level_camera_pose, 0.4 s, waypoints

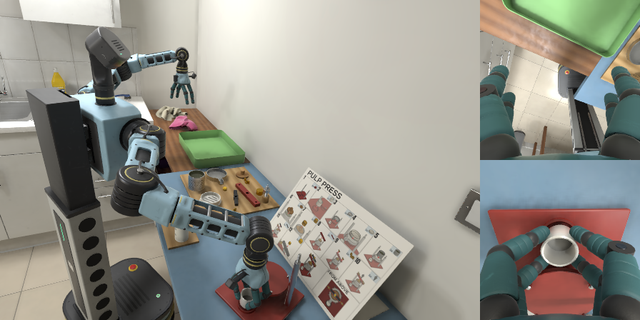R 85 660 494, -1 100 0, -71 -1 70, 21, tips 19 -19 131, 19 18 131, -19 18 131, -19 -19 131. L -273 376 1425, 0 100 0, 75 0 -66, 112, tips 19 66 131, 19 -66 131, -19 -66 131, -19 66 131. Base. Camera 1508, 4 45 89, 100 -10 0
R521665373499600500429499570021t500500500i500500500m500500500r500500500 L432594606500600500575500434112t500500500i500500500m500500500r500500500 B500500500

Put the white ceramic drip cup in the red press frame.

R521668373499600500429499570006t499507498i501489496m501488496r501512496
